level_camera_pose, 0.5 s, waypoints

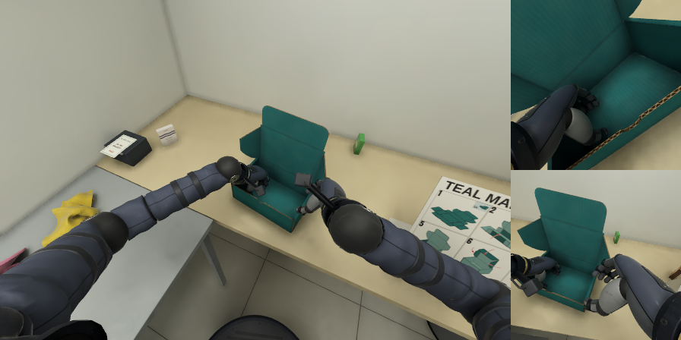R 130 458 297, -36 88 31, 58 -5 81, 47, tips 15 16 124, 21 78 125, 4 78 125, -13 78 121, -27 80 109. L 7 626 447, 0 100 0, -67 0 -75, 46, tips 15 -16 124, 21 -78 125, 4 -77 125, -13 -78 122, -27 -80 109. Base. Head 6 49. Camera 643, 0 75 66, 100 0 0
R532615324464588531558495581047t500500500i500500500m500500500r500500500l500500500 L502657362500600500433500425046t500500500i500500500m500500500r500500500l500500500 B500500500 E500500

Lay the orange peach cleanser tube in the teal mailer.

R529611324469593520544495589047m500499501 L502651361500600500433500426061t502508501i500494500m500493500r501496500l500496500 E499499
